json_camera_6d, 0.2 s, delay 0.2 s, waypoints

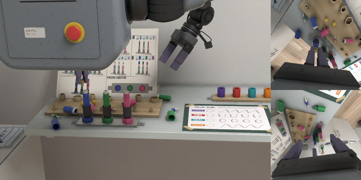R 121 -98 1544, -55 83 8, 32 30 -90, 94. L -187 -37 1515, 4 94 34, 89 -18 42, 14. Base. Camera 621, -4 -94 -33
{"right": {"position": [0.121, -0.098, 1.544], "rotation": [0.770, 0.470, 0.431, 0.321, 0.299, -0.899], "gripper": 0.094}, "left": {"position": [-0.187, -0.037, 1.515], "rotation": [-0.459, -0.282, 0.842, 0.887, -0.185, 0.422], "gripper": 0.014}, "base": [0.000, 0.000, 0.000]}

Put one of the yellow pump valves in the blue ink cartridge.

{"right": {"position": [0.121, -0.099, 1.544], "rotation": [0.770, 0.470, 0.431, 0.321, 0.299, -0.899], "gripper": 0.094}, "left": {"position": [-0.175, -0.031, 1.506], "rotation": [-0.586, -0.252, 0.771, 0.810, -0.224, 0.542], "gripper": 0.008}, "base": [0.000, 0.000, 0.000]}
